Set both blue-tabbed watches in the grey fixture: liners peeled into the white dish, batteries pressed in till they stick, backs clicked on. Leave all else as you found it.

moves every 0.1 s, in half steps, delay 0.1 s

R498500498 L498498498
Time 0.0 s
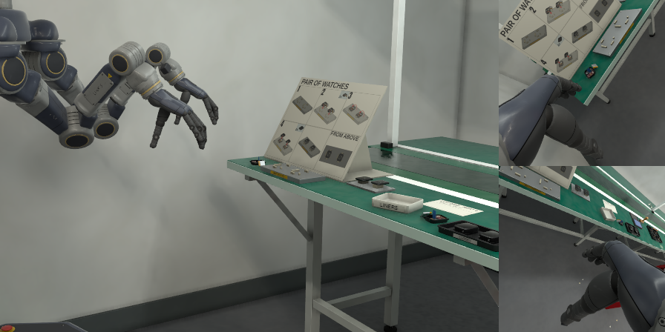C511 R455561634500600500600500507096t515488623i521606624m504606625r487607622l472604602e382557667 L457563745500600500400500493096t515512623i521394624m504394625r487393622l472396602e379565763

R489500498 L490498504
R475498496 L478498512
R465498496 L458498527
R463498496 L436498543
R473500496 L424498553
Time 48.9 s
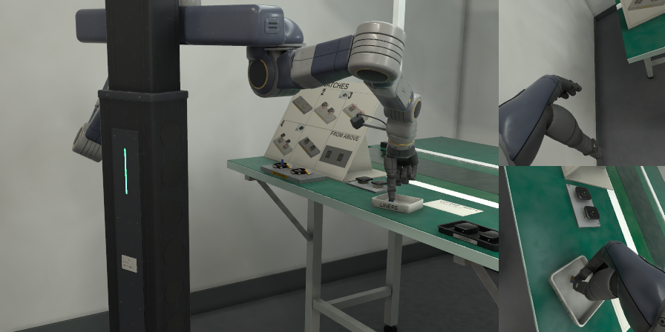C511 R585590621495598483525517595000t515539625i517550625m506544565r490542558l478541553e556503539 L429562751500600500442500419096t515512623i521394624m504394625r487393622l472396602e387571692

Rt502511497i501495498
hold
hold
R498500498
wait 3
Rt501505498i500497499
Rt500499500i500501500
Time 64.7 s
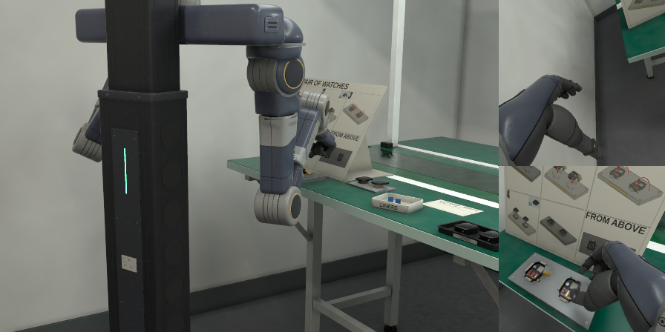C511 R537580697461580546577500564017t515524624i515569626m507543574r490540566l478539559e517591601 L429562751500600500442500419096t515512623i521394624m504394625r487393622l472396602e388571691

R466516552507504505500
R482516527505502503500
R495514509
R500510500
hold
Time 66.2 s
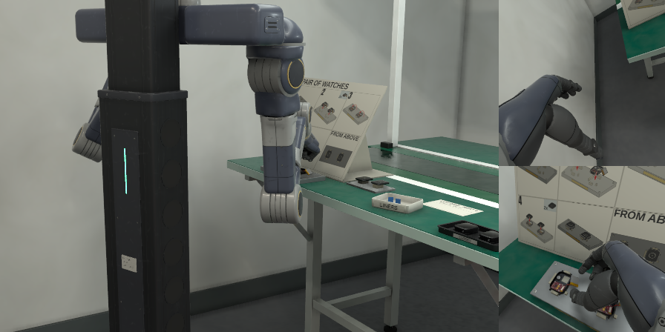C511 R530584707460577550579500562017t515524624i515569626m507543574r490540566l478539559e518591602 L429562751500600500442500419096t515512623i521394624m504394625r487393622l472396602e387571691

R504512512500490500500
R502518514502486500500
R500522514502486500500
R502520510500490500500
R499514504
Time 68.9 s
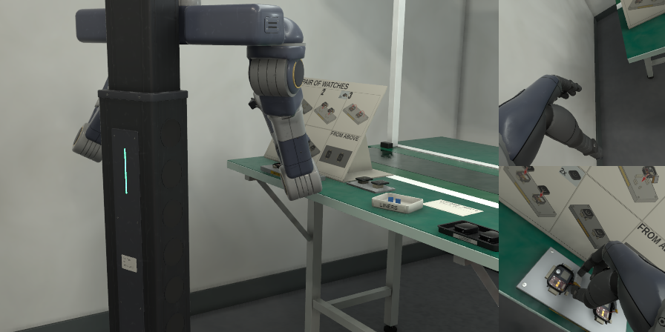C511 R529589712502600496583500556008t515530624i515563626m507544570r490541562l479540556e531577640 L429562751500600500442500419096t515512623i521394624m504394625r487393622l472396602e387571691

R497492507466508479500e427482546
R496498503471506484500e409494527
R496502501473506484500e419488523
R495502505471504482500e433478527
R493500509466500479500e443466534
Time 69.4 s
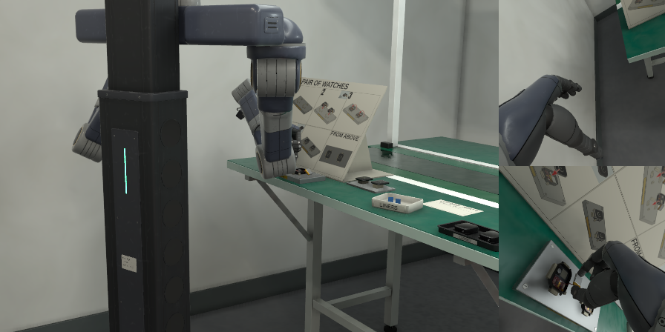C511 R529587712520591464587500549008t515530624i515563626m507544570r490541562l479540556e510572649 L429562751500600500442500419096t515512623i521394624m504394625r487393622l472396602e387571692

R494498511470500480500e454464530
R493498509484500490500e471476519
R495500507500500500500e487492506
R497498505515500508500
R498498502525500514500
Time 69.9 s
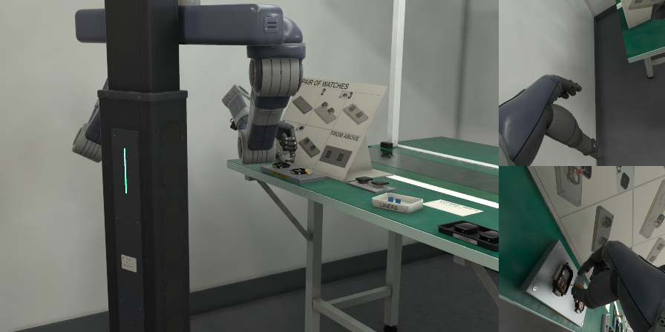C511 R527587715528582451587500549008t514530624i515563625m507543570r490541562l479540556e504567653 L429562751500600500442500419096t515512623i521394624m504394625r487393622l472396602e387571691

R500500500529500518500
R502500500527500514500t502504499i500498499m500500499r500500499
hold
R500500498
hold
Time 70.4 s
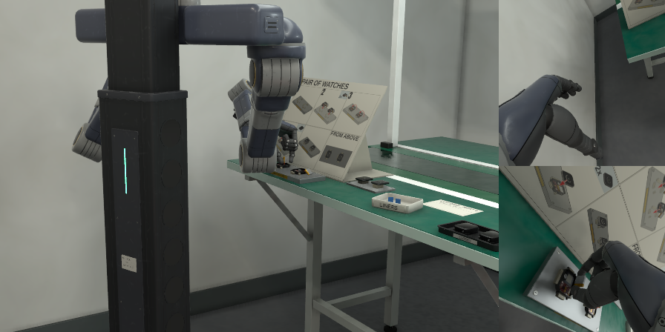C511 R527587716519593467587500549008t516530624i515563625m507544570r490541561l479540556e504572649 L429562751500600500442500419096t515512623i521394624m504394625r487393622l472396602e387571691

hold
hold
hold
hold
hold
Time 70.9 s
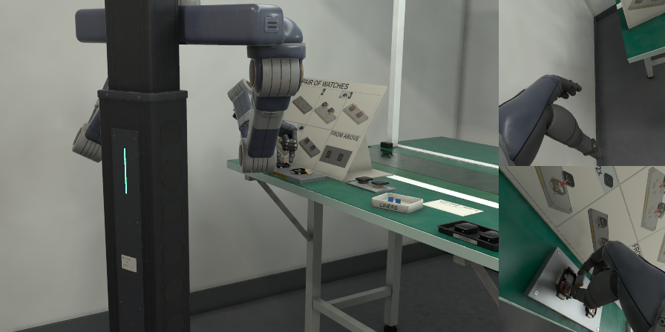C511 R526587716519593467587500549008t516530624i515563625m507544569r490541561l479540556e504571649 L429562751500600500442500419096t515512623i521394624m504394625r487393622l472396602e387571691

Rt501503500
Rt500501500i500499500
Rt500499500i500501500
Rt500498500i500502500
Rt500497500i500503500
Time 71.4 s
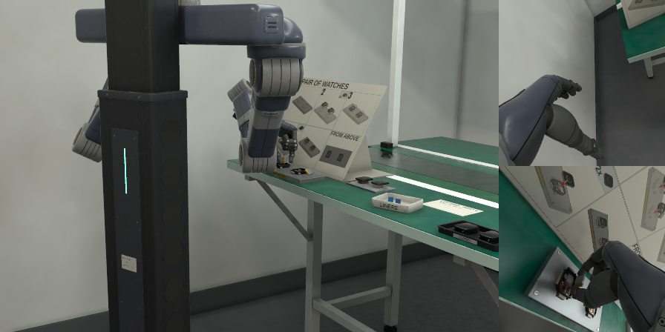C511 R526587716519593467587500549010t516529624i515563625m507544569r490541561l479540556e504571649 L429562751500600500442500419096t515512623i521394624m504394625r487393622l472396602e387571691

Ri500503500
Ri500503500m500500502r500500502l500500501
Rt500499500l500500502
Rr500499503
R501494496503500504500i500501500m499500502r500500502l500500502
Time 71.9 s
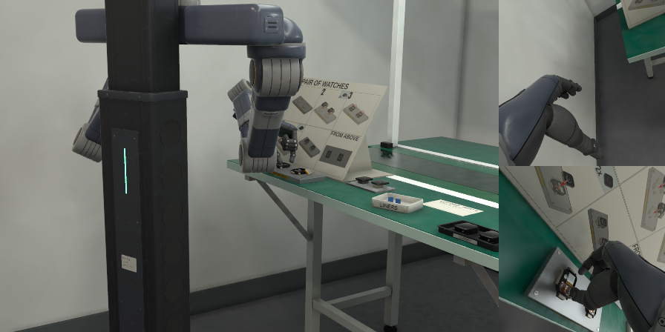C511 R526587716519593467587500549014t516526624i515567625m507543571r490541563l478540557e504571649 L429562751500600500442500419096t515512623i521394624m504394625r487393622l472396602e387571691

R501486496505500507500m499500502r500500502
R503484493510502515500m500500502r500500502l500499501
R503484491514502522500m500500502
R504488487517502528500
R504490487519504529500l501500501
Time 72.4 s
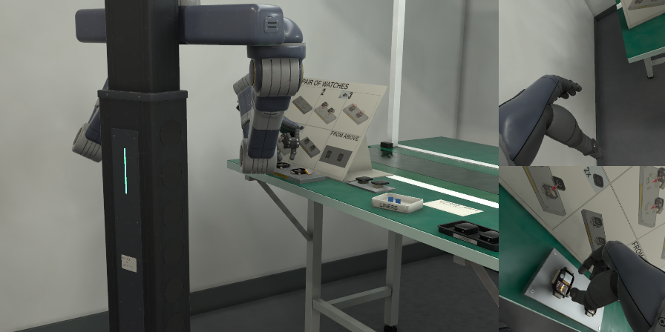C511 R526584715506597475587507549015t515526624i515568625m506543574r490540566l478539559e505573647 L429562751500600500442500419096t515512623i521394624m504394625r487393622l472396602e387571691

R502492488517504528500
R500492488514502524500
R500494490511502518500
R501496492508502511500
R501498494505500505500
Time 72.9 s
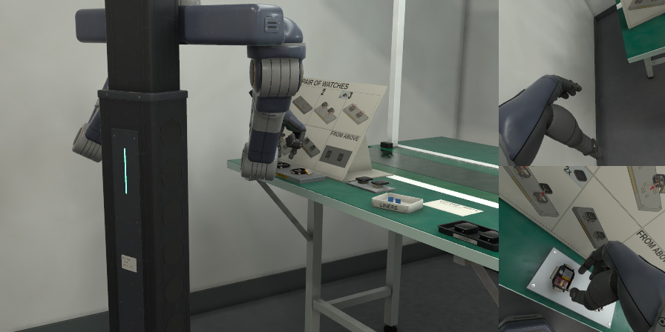C511 R526583713484598489585520548015t515526624i515568625m506543574r490540566l479539560e505575645 L429562751500600500442500419096t515512623i521394624m504394625r487393622l472396602e387571691

R499498496
hold
hold
R498502500t500502500
R499504504500498500500t499505500i500491500
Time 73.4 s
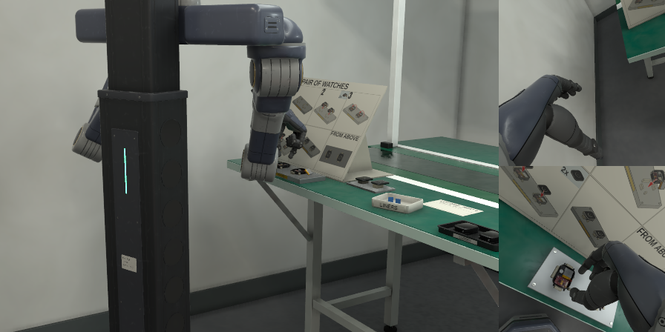C511 R526582713482598490585520549015t515526624i515568625m506543574r490540566l479539560e505575644 L429562751500600500442500419096t515512623i521394624m504394625r487393622l472396602e387571691

R497508509500496500500i500490500
R495510509500496500500t500505500i500495500
R495512507500496500500t500504500i500496500
R499512504t500504500
R500514500t500506498i501492498m500500499r500500499l500500499
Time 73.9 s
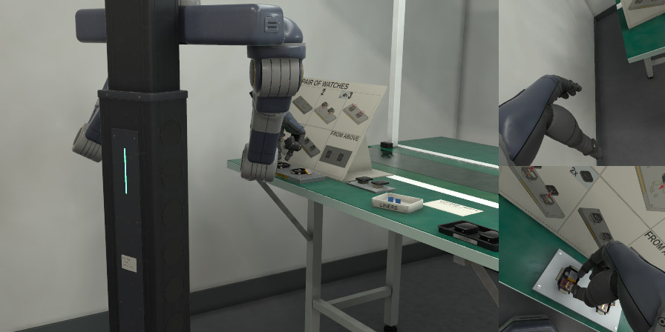C511 R525585716483598489583520551004t515533624i516560626m506543574r490540566l479539560e505576644 L429562751500600500442500419096t515512623i521394624m504394625r487393622l472396602e387571691

R500516498t500502500i500499500m500501500r499500500l500499500
R500512498m500501500
R502508498m500500501
R500512498i499504501
R500514498i499506501
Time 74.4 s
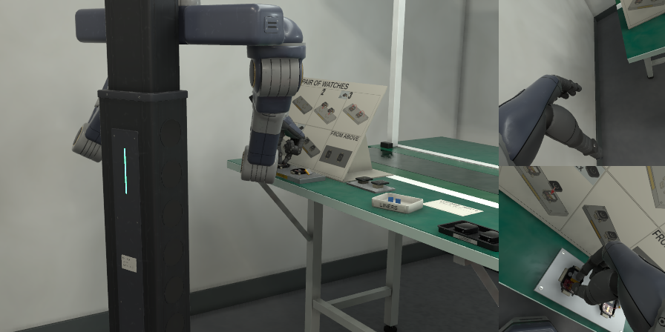C511 R525588716483598490583520551000t515535624i516554624m506544575r490540566l479539560e505576643 L429562751500600500442500419096t515512623i521394624m504394625r487393622l472396602e388571691

R499518496i499507502l500501500
R497520496i499509503
Ri498511503
R495520497496498503500i498512504
Ri498514504
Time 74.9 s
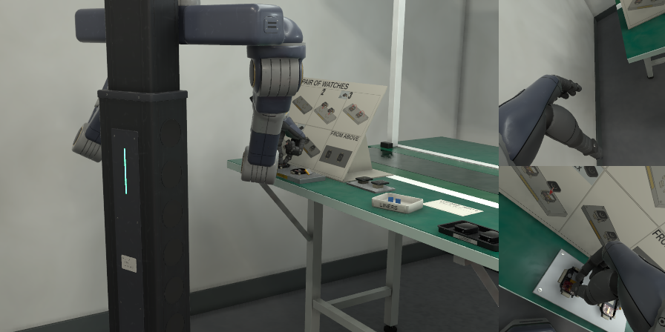C511 R525588716483598491584519551000t515535624i517552623m506544575r490540566l478539560e506577643 L429562751500600500441500419096t515512623i521394624m504394625r487393622l472396602e388571691

Ri498515504
Ri497516504
Ri497518505
R495518497t500496500i497523504
R497506494498500500500t500490500i497532503
R501492492502500502500t500490500i497535502
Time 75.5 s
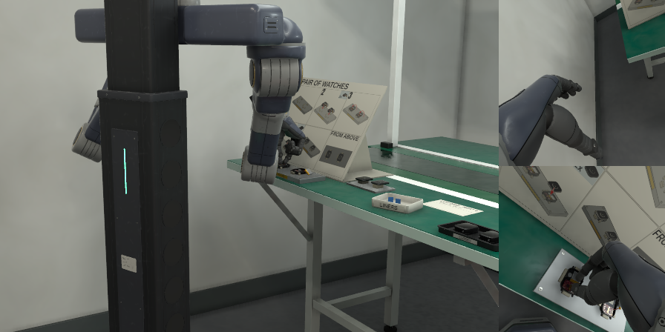C511 R524588716483598491583520552004t515531625i516558624m506544575r490540566l478539560e505577643 L429562751500600500442500419096t515512623i521394624m504394625r487393622l472396602e387571691

R514476475513498506500i497533501
R527468457524498508500i497525499
R530472448532498509500i500498499
R530482447534498511500i501483500
R528490449532498511500i502481500
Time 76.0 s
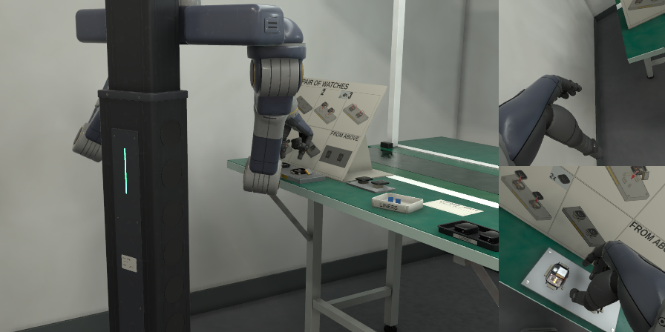C511 R530582707475596512581513557023t515524624i514581626m506544575r490540566l478539560e508584631 L429562751500600500441500419096t515512623i521394624m504394625r487393622l472396602e387571692

R527496453532498511500
R527500453533498513500
R530500448533498513500i500498500
R531500444533498513500
R531502444530498511500
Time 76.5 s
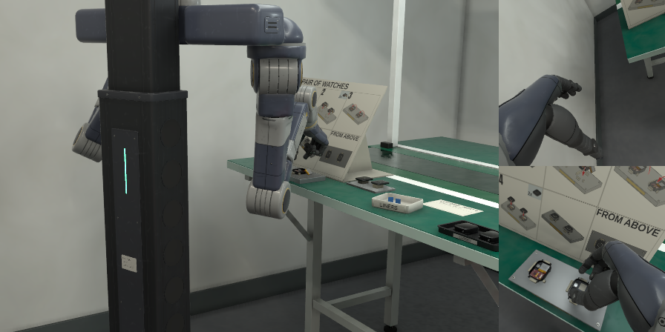C511 R538581694464585540579504561017t515525624i515570625m506544575r490540566l478539560e511591606 L429562751500600500442500419096t515512623i521394624m504394625r487393622l472396602e387571692

R527506453524498510500
R522512462517498507500
R513516478
R505516491
R500510498
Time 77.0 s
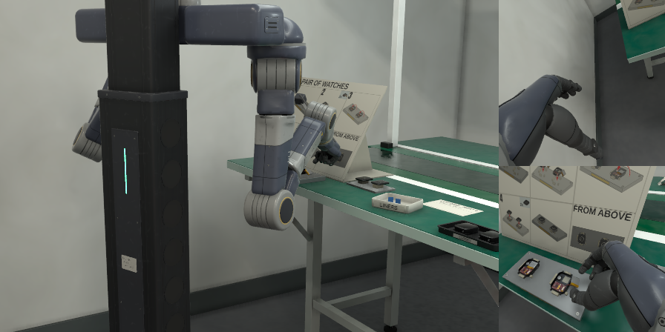C511 R542584687460577550578500563017t515525624i515569626m506544575r490540566l478539560e510590589 L429562751500600500442500419096t515512623i521394624m504394625r487393622l472396602e387571692

hold
hold
hold
R503504506500496500500
R504510513502490500500
R503518518502486500500
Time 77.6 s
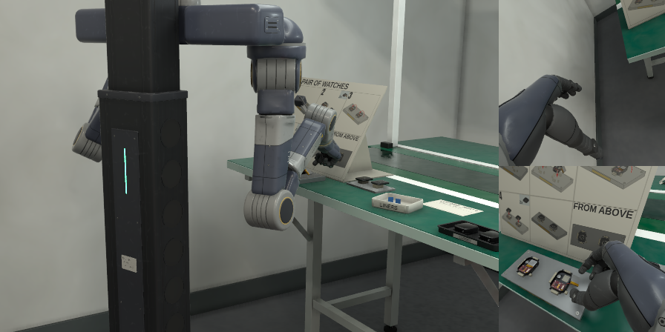C511 R542585688459577549576500565017t515525624i515569626m506544575r490540566l478539560e510590590 L429562751500600500442500419096t515512623i521394624m504394625r487393622l472396602e387571692

R501522516500486500500
R500520510500490500500
R498516502
R498510498
R498504500
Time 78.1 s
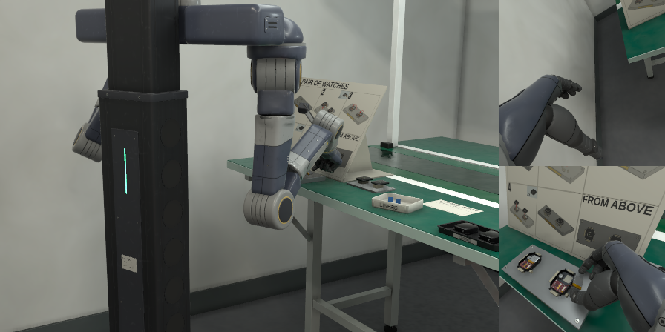C511 R542590691455577545570500571017t515525624i515569626m506544575r490540566l478539560e510590592 L429562751500600500442500419096t515512623i521394624m504394625r487393622l472396602e387571691

hold
hold
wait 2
Rt500504500i500495500
Rt500505500
Rt500505500i500494500
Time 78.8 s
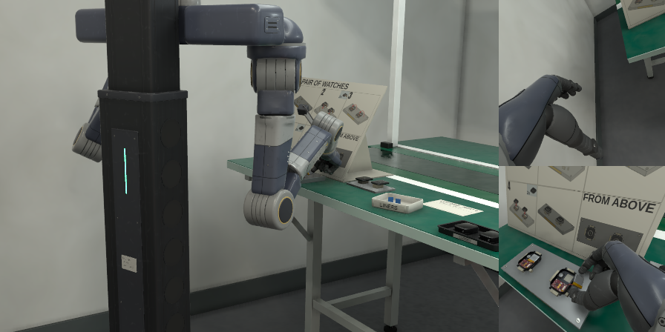C511 R542590691455577545571500571014t515526625i515567626m506544575r490540566l478539560e510590592 L429562751500600500442500419096t515512623i521394624m504394625r487393622l472396602e387571691

Rt499505500i500494500
Rt499504500i500495500
Rt499501499i500498499
Rt500503499i501496499m500500498r500500498l501500498
Rm500500497r500500497
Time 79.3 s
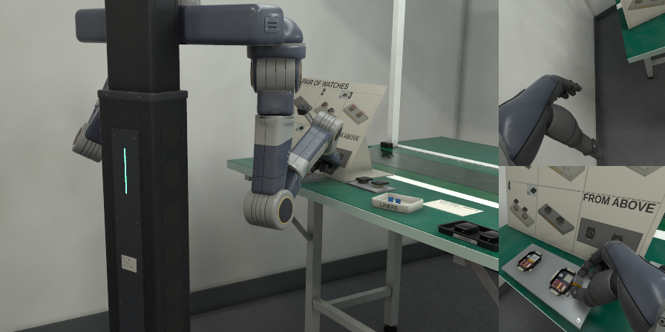C511 R542590691455577545571500571009t515529625i515563626m506544575r490540566l478539560e510590592 L429562751500600500442500419096t515512623i521394624m504394625r487393622l472396602e387571691

Rt500506499i501495499l500500497
Rm500500497r500500497
R500500498
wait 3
R500502498
hold
hold
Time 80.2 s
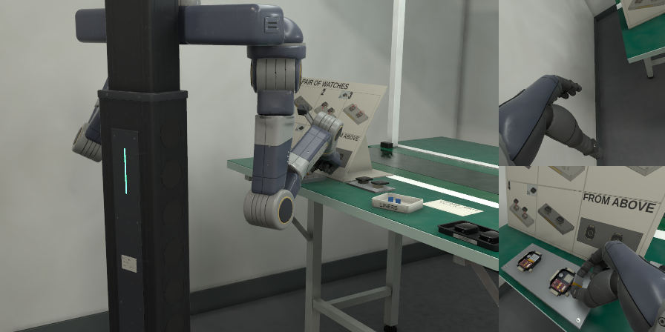C511 R542590691455577546571500571008t516530625i516562626m506544570r490540562l478539556e510590592 L429562751500600500442500419096t515512623i521394624m504394625r487393622l472396602e387571691

hold
R494496501479508481500
R490492504455516461500
R491490506446520452500
R491488506441520451500
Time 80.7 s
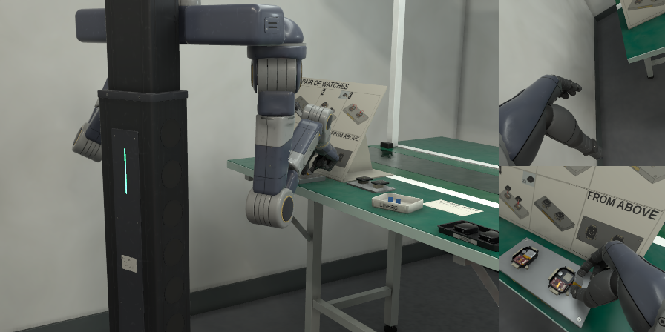C511 R542590691473592530576501565008t516530625i516562626m506544570r490540562l478539556e511591604 L429562751500600500442500419096t515512623i521394624m504394625r487393622l472396602e387571691

R491488508437518451500e476480615
R489490510436516454500
R487492510436514456500
R490494512437512460500
R492496511446508466500e476468565
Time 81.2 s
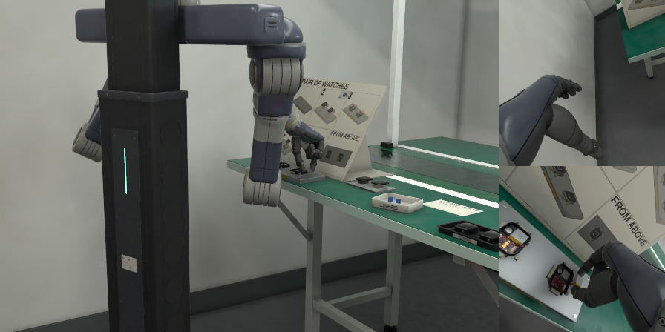C511 R541588692516595474585500553008t515530625i516562626m506544570r490540562l478539556e506584631 L429562751500600500442500419096t515512623i521394624m504394625r487393622l472396602e388571691

R492496511457504473500e469472546
R491498510475500486500t502505499m500500499r500501499l501500499e472480527
R493500509e480490513
R495500507509500505500e482496501
R497500505520500511500e483500493
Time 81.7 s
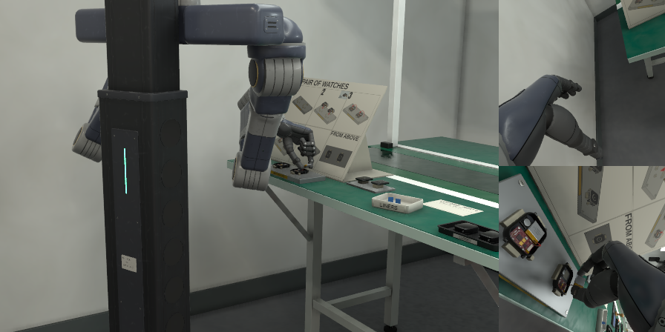C511 R539587694529582450586500550008t515530625i516562626m506544570r490541561l479540556e499579637 L429562751500600500442500419096t515512623i521394624m504394625r487393622l472396602e387571692

R498500502527500516500
R500500498529500518500
R502500498520500511500
hold
hold
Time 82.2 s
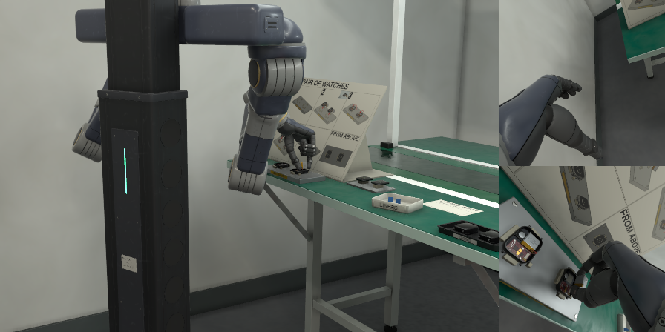C511 R538587696519593468587500550008t516530625i516562626m506544570r490541561l479540556e498581633 L429562751500600500442500419096t515512623i521394624m504394625r487393622l472396602e387571691

hold
hold
hold
hold
hold
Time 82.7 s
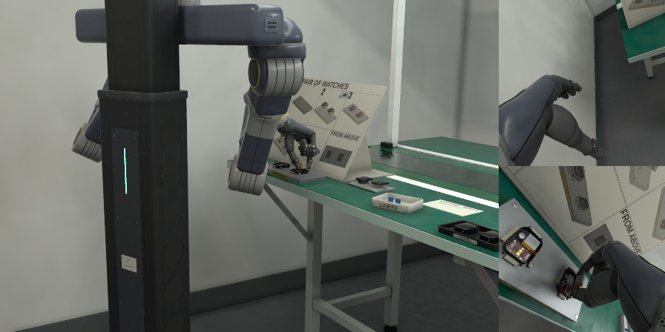C511 R538587696519593468587500550008t516530625i516562626m506544570r490541561l479540556e498581633 L429562751500600500442500419096t515512623i521394624m504394625r487393622l472396602e387571691

hold
Rt501503499i500498499
Rt501500500i500499500
Rt500498500i500502500
Rt500497500i500503500
Rt500496500i500504500
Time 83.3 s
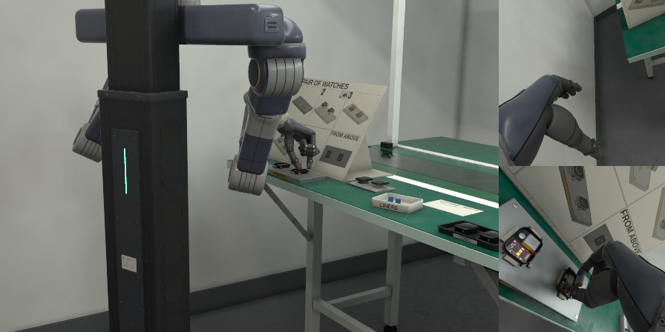C511 R538588696519593468587500550011t516528625i516564626m506544570r490541561l479540556e498581633 L429562751500600500442500419096t515512623i521394624m504394625r487393622l472396602e387571691

Rt500496500i500505500m500500501r500500501l500500501
Rt499498500m500500502r500500502l500500502
Ri499502500r500499503
Rt499501500m500500502r500499503l500500502
Rm500500502r500500502l500500502
R500494498502500502500m500500502r500500502
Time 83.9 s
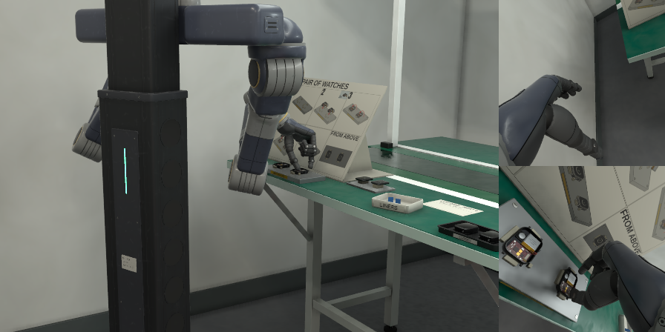C511 R538588696519593468587500550016t515525625i515569626m507544572r490540565l478539558e498581633 L429562751500600500442500419096t515512623i521394624m504394625r487393622l472396602e387571691

R501488496503500506500m500500502
R501484494508500513500
R503484491514502522500
R504486489517504528500
R504490487519504529500
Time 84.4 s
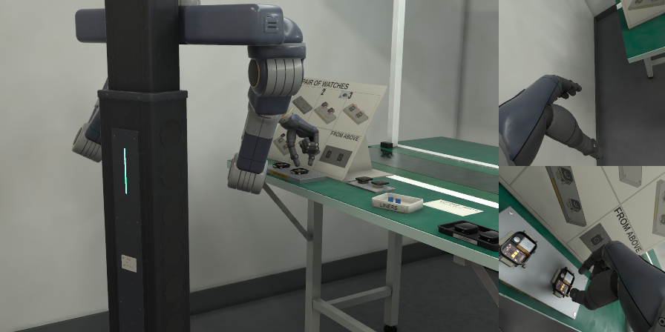C511 R538584695504597476587508549016t515525625i515569626m507544574r490540566l478539559e498580635 L429562751500600500442500419096t515512623i521394624m504394625r487393622l472396602e387571691

R502492488517502530500
R500492488514502526500
R500494488511502518500
R500496490508502513500e494498501
R501498494505502507500
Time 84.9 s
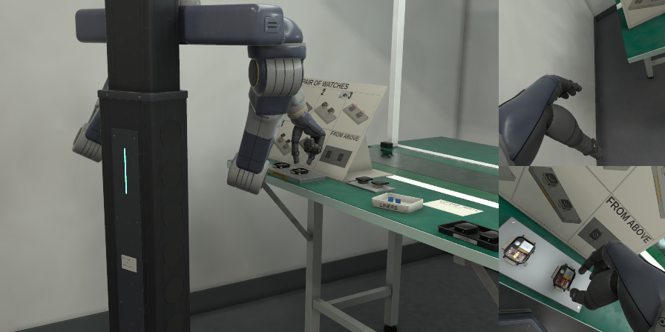C511 R537583693483598489585520549016t515525625i515569626m507544574r490540566l478539559e498580635 L429562751500600500442500419096t515512623i521394624m504394625r487393622l472396602e387571691

hold
hold
R500502500t500506500i500493500
R499504504
R495508509t500506500i501493500
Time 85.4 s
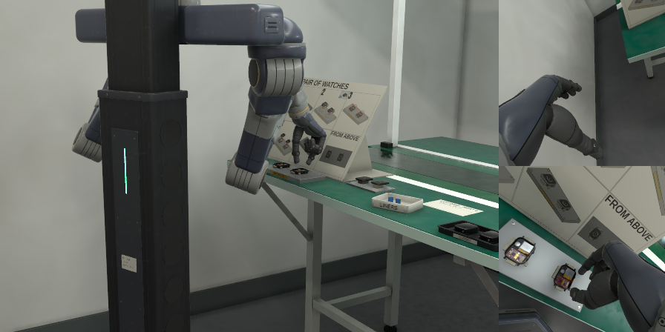C511 R537583693482598490585521549009t515529625i515564626m507544574r490540566l478539559e497580635 L429562751500600500442500419096t515512623i521394624m504394625r487393622l472396602e387571691

R495510509500498500500t500506500i501495500
R497512507t501508498i502491498m500500499r500500499l501500500
R499512504t500503500i500498500m499500500r500501500
R500514500r500500501
R500516498m500500501r500500501
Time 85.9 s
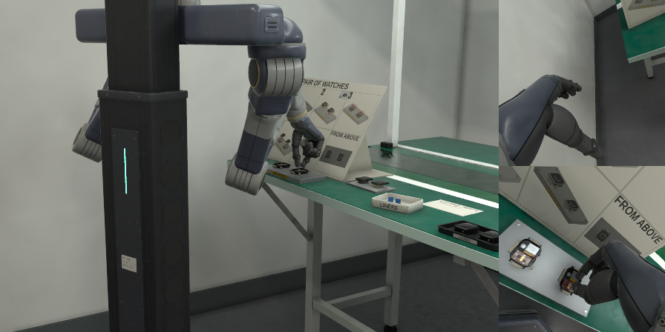C511 R536587695482598489584521550000t515536625i516558626m506544574r490541566l479540559e497581634 L429562751500600500442500419096t515512623i521394624m504394625r487393622l472396602e387571691

R500514498
R500514498
R500518498
R497520496i499504501
R495524497i499506501
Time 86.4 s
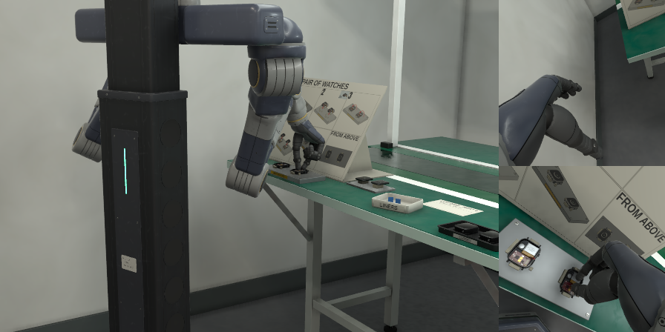C511 R537588696483598491585519550000t515535625i517554624m506544574r490540566l479539559e498581632 L429562751500600500442500419096t515512623i521394624m504394625r487393622l472396602e388571691

R495528497i499508502
Ri498510503
Ri498512504
Ri498513504
Ri498515504
Ri497516505
Ri497517505
Ri497518505
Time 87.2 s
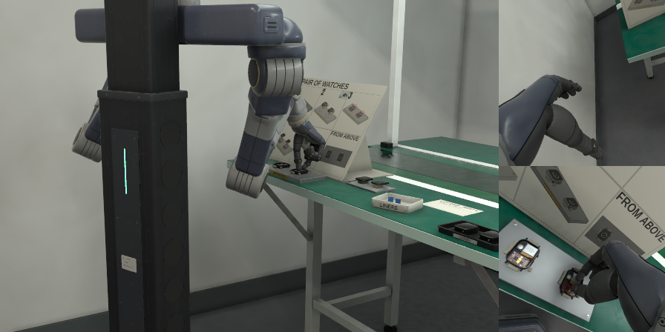C511 R538588696483598492585519550000t515535625i517553623m506544575r490540566l479539559e498582632 L429562751500600500442500419096t515512623i521394624m504394625r487393622l472396602e388571691

Ri497519505
Ri497520505
Ri497521505
Ri497522504
Ri497523504
R495530497i497524503
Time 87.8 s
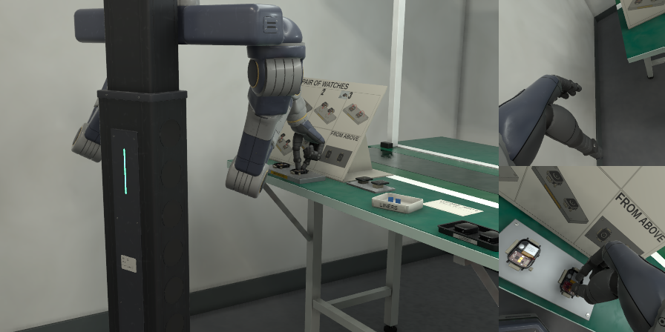C511 R537588696483598492585519550000t515535625i516554625m506544575r490540566l479539559e498581632 L429562751500600500442500419096t515512623i521394624m504394625r487393622l472396602e388571691

Ri496525503
Ri496526503
Ri496526504
Ri496526504
Ri496527504
Ri496527504
Ri496528504
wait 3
Ri496528503
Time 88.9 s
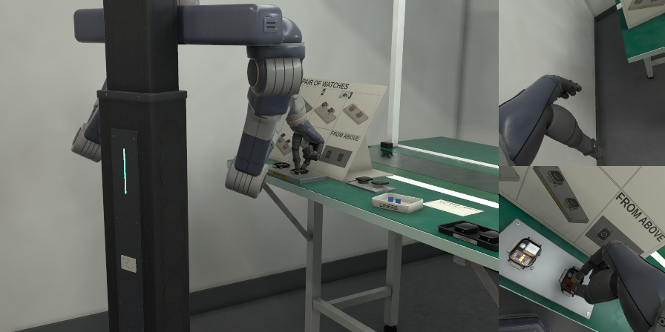C511 R537588695483598492585518550000t515535625i516556625m506544575r490540566l479539559e498582632 L429562751500600500442500419096t515512623i521394624m504394625r487393622l472396602e388571691

Ri496529503
hold
hold
Ri496530503
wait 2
Ri496531502
Ri496531501
hold
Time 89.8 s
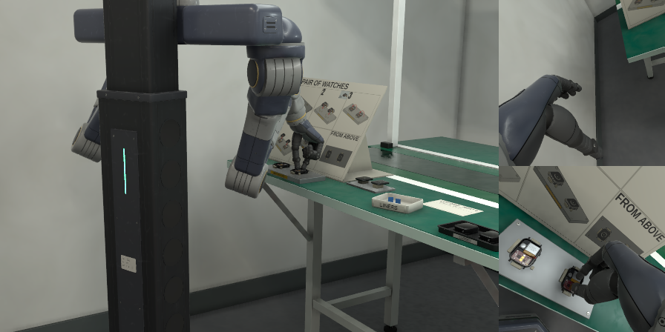C511 R536587695483598492585518550000t515535625i516557626m506544575r490540566l479539559e498582632 L429562751500600500442500419096t515512623i521394624m504394625r487393622l472396602e388571692

hold
Ri497530500
Ri497528500
Ri497526500
Ri497524500
Ri498521499
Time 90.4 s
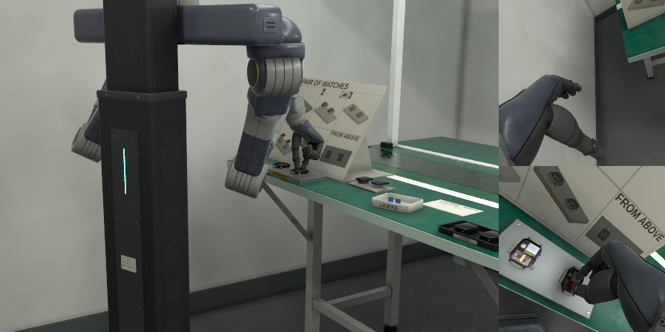C511 R537588696483598492585518550000t515535625i516557624m506544575r490540566l479539559e498582632 L429562751500600500442500419096t515512623i521394624m504394625r487393622l472396602e388571692

Ri498520501
Ri497520503
R499522496t500493500i496527504
R501512496t500482499i497537502
R503498495t500472498i498547499
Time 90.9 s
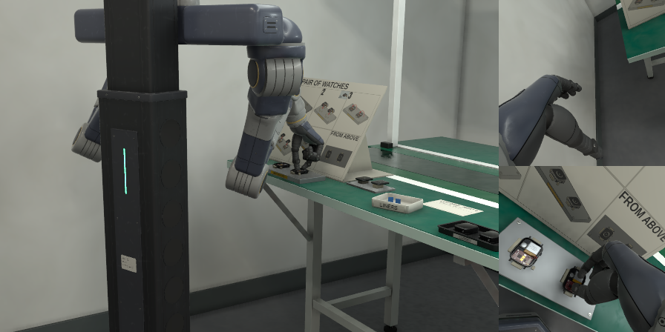C511 R536588696483598491584520550007t515531624i516561621m506544575r490540566l479539559e498582632 L429562751500600500442500419096t515512623i521394624m504394625r487393622l472396602e387571692

R515478490498500498500t500475499i499546498
R534462482501502496500t500489500i500541498
R551460467503500495500t500499501i500500502
R565470451505500491500i500481505
R569482438506500489500i500478504
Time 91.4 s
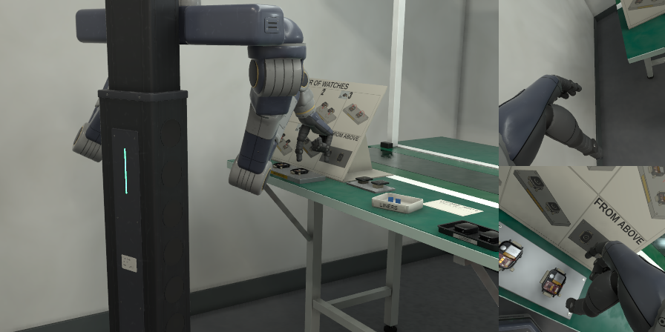C511 R547580689487599492585515550045t515510624i515596624m506544575r490540566l479539559e501581635 L429562752500600500441500419096t515512623i521394624m504394625r487393622l472396602e387571692

R568490434506500489500
R570498434506500489500e518516471
R573500437506500489500i500498500
R577500453506500489500
R583500472505502491500
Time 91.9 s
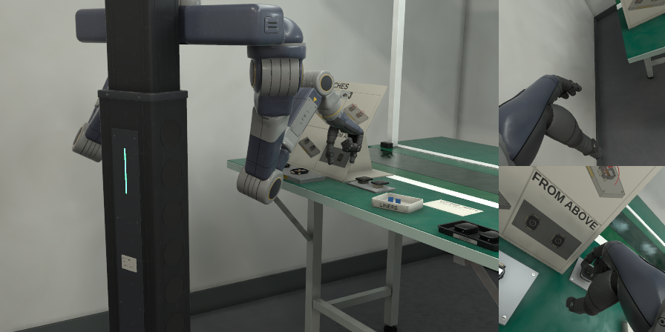C511 R567579673497600499586503551038t515511625i515583625m506544575r490540566l479539559e507585629 L429562751500600500442500419096t515512623i521394624m504394625r487393622l472396602e387571692

R565506487503502495500
R540514496502500498500
R520516497502500498500
R507514495
R500508498
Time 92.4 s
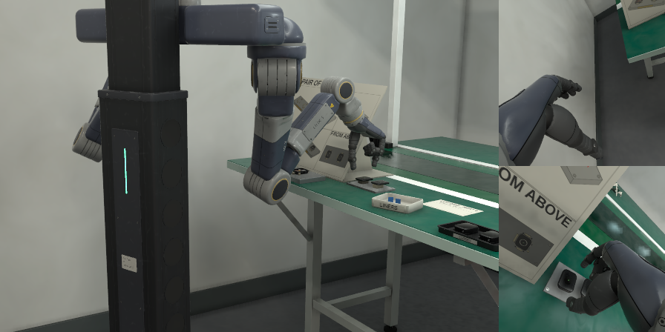C511 R577582672500600500586500550038t515511625i515583625m506544575r490540566l479539559e510585629 L429562751500600500442500419096t515512623i521394624m504394625r487393622l472396602e387571691

hold
hold
hold
R502510502500496500500
R505522507500494500500
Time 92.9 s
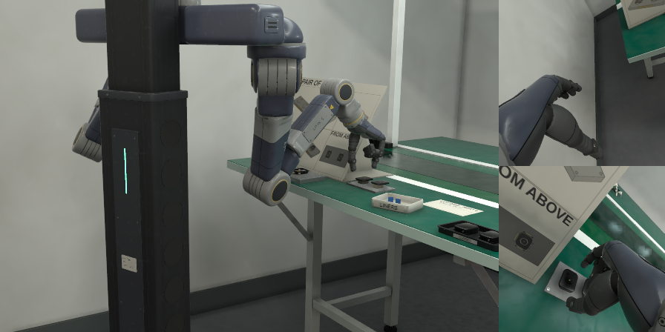C511 R577583673500600500586500551038t515511625i515583625m506544575r490540566l479539559e510585628 L429562751500600500442500419096t515512623i521394624m504394625r487393622l472396602e387571691

R505530507500492500500
R503530506500492500500
R502524500
R502516498
R500512498
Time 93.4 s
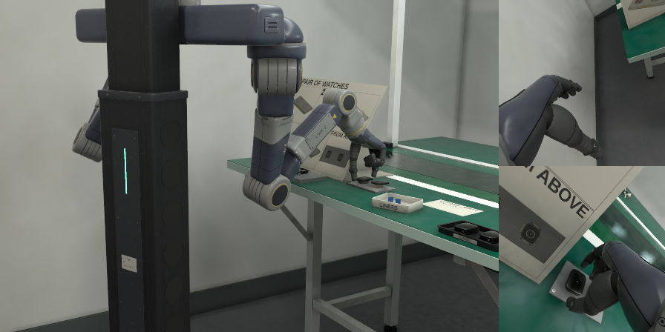C511 R578590674500600500583500555038t515511625i515583625m506544575r490540566l479539559e509587623 L429562751500600500442500419096t515512623i521394624m504394625r487393622l472396602e387571691

hold
R500502498
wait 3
Rt500507500i500491500
Rt500511500i500488500
Ri500489500
